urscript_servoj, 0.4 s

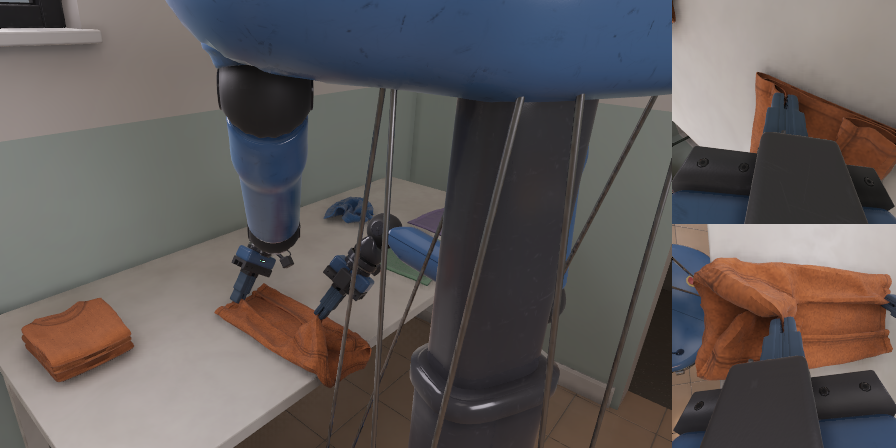R joints -28 -13 115 30 -80 -102, 336 43 883, 7 59 -80, 75 50 43, 3. L joints -16 34 45 -27 -101 41, 542 188 830, -24 52 -82, 34 -74 -57, 3. Torso joints 732. Base. Camera -504 365 1484, 85 -35 -40, -38 -93 2
servoj([-0.4861, -0.2301, 2.0052, 0.5182, -1.4015, -1.7728]) # right
rq_move(248) # right
servoj([-0.2734, 0.5855, 0.7790, -0.4626, -1.7668, 0.7076]) # left
rq_move(247) # left
set_torso([0.732])
set_base([0.000, 0.000, 0.0000])

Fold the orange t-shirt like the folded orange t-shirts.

servoj([-0.4277, -0.2512, 1.9451, 0.5744, -1.3662, -1.9186]) # right
rq_move(255) # right
servoj([-0.2738, 0.5859, 0.7779, -0.4630, -1.7669, 0.7080]) # left
rq_move(243) # left
set_base([0.000, 0.000, 0.0001])
